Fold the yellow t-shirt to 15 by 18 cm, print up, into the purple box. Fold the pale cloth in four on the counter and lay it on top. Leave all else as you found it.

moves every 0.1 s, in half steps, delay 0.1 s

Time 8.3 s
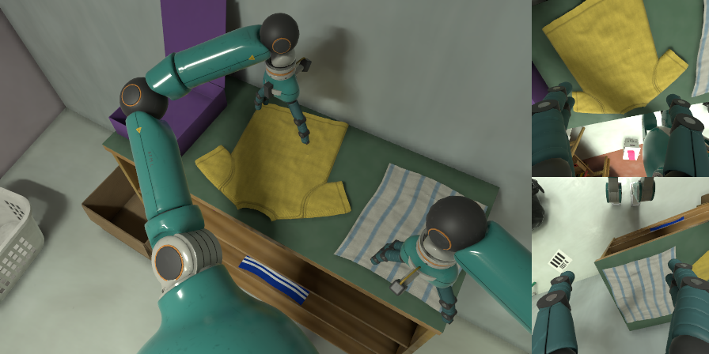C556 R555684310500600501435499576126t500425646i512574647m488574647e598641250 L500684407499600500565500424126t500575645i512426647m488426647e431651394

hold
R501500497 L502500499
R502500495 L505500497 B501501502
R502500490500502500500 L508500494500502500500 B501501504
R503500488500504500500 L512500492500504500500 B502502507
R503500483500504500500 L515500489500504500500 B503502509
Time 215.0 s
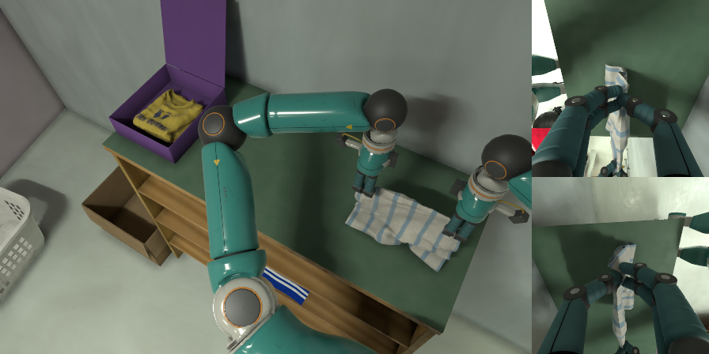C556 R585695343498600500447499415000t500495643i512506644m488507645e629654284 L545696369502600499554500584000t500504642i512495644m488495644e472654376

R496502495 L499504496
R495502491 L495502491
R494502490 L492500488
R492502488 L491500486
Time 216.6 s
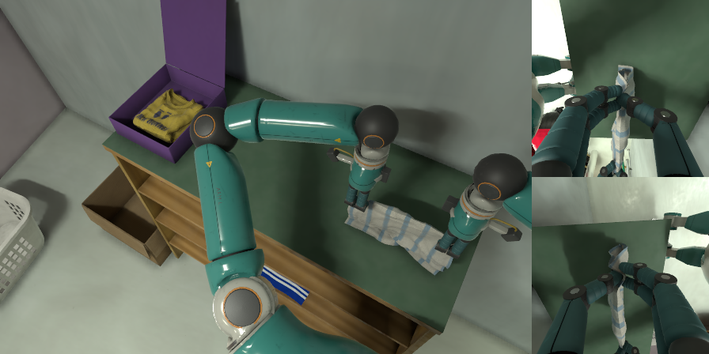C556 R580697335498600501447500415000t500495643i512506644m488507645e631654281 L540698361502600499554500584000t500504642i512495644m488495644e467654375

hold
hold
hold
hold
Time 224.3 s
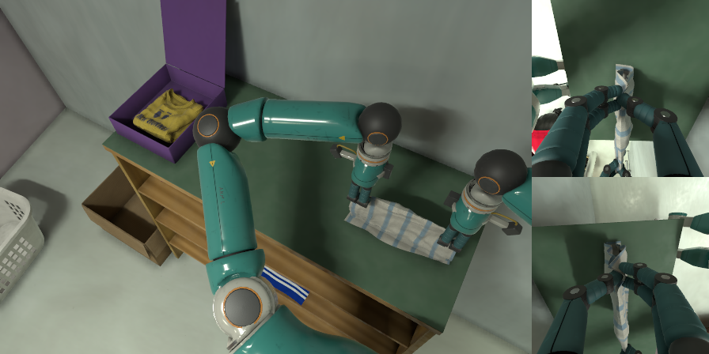C556 R583700339499600501447500415000t500495643i512506644m488507645e631656282 L542699364501600500554499584000t500504642i512495644m488495644e469655376

R492500488 L492500488
R494500490 L494500490
R496500493 L494500492
R497500497
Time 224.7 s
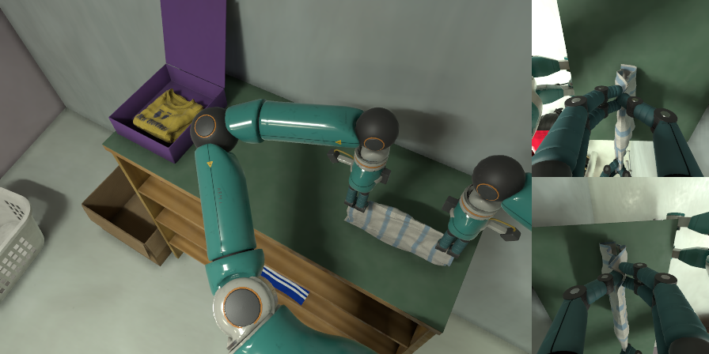C556 R582699336499600501447500415000t500495643i512506644m488507645e632656281 L540699361501600500554499584000t500504642i512495644m488495644e468654375

hold
hold
hold
hold
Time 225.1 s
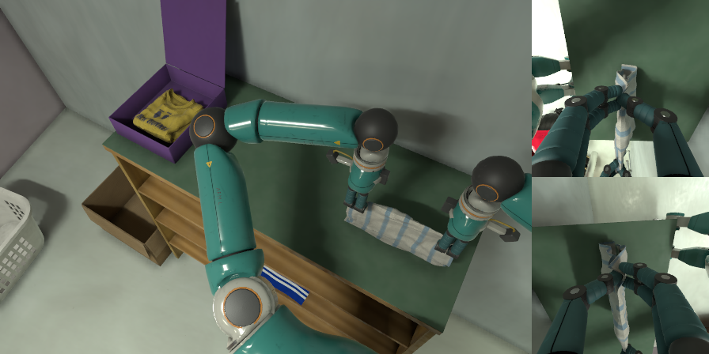C556 R581700336499600501447500415000t500495643i512506644m488507645e632656281 L540699361501600500554499584000t500504642i512495644m488495644e468654375

hold
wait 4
R501504502 L501504502
R503506503 L503506503
R504510505 L505510506497500500500
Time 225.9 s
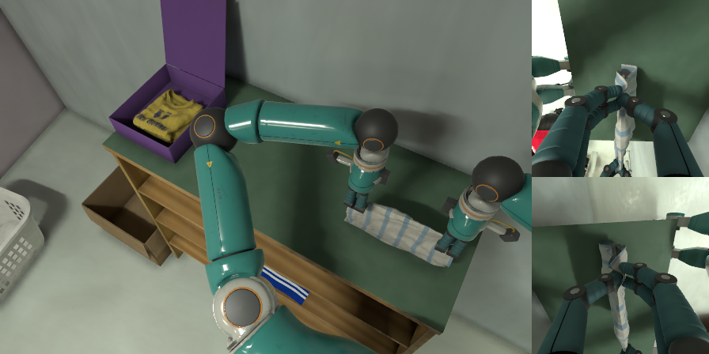C556 R582700337499600501447500415000t500495643i512506644m488507645e632656282 L540700361501600500554500584000t500504642i512495644m488495644e468655376

R505510506500502500500 L506510508
R508510509 L506510510
R508510512 L506510510
R509512514 L508510512
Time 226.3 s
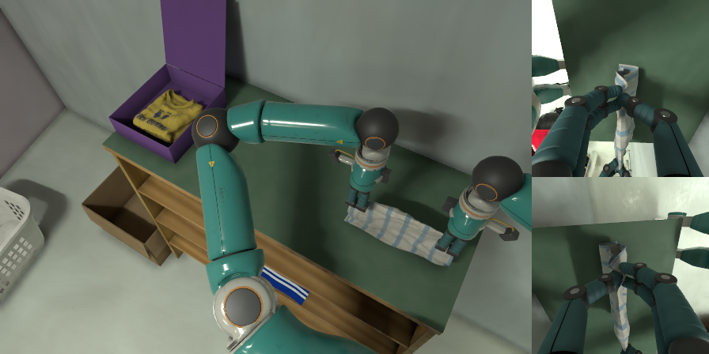C556 R583702339499600501446500416000t500495643i512506644m488507645e632657282 L542702363501600498554501584000t500504642i512495644m488495644e469656376

R510512515 L509510514
R510510515 L510510515
R509510514 L509512514
R509510514 L509512514
